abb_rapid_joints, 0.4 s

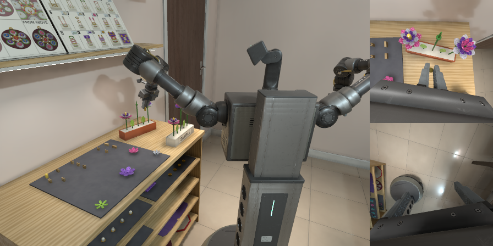R joints -5 128 3 117 -68 31 127, 361 -520 184, 0 0 -100, 0 -100 0, 110. L joints 1 127 -2 120 -65 4 -7, 404 596 206, 31 34 -89, 73 -68 -1, 11. Torso joints 600. Base. Camera -931 370 654, 92 -1 -38, -1 -100 1
T_ROB_R: MoveAbsJ [-4.9,127.8,3.4,117.5,-68.3,31.5,126.6], vmax, fine, tool0;
T_ROB_R: g_MoveTo 110.0;
T_ROB_L: MoveAbsJ [1.2,127.4,-2.1,120.3,-65.3,4.3,-6.5], vmax, fine, tool0;
T_ROB_L: g_MoveTo 11.1;
Set_torso [600.4];
Set_base [0.0,0.0,0.0];

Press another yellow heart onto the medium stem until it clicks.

T_ROB_R: MoveAbsJ [-4.8,127.7,3.4,117.6,-68.3,31.5,126.7], vmax, fine, tool0;
T_ROB_L: MoveAbsJ [-14.3,134.7,11.0,112.5,-62.8,8.1,-1.0], vmax, fine, tool0;
T_ROB_L: g_MoveTo 0.0;
Set_base [0.0,-0.1,0.0];
